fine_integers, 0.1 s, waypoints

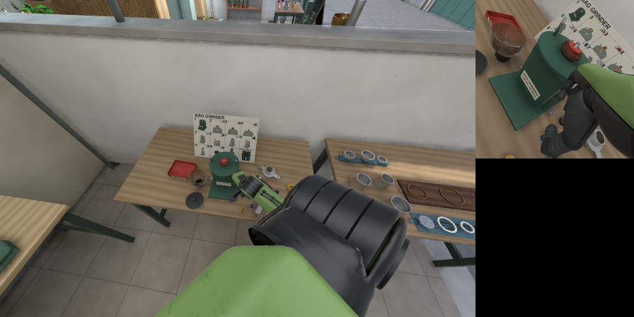R 373 -277 180, 0 -3 -100, 95 -30 0, 30, tips 16 17 107, 15 80 113, 6 44 74, -10 41 66. Base. Head -40 53. Camera 106 -48 893, 46 -38 -80, -64 -77 0
37326,-27733,17954,25214,18405,-295,3020,1591,1651,10722,1533,7953,11263,629,4389,7389,-1041,4068,6559,0,0,0,-6991,9294

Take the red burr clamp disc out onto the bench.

43276,-28978,24537,26650,16413,-196,2382,1587,1967,10686,1600,7623,10778,629,4387,7249,-1041,4057,6293,-12,-1,0,-6962,9295
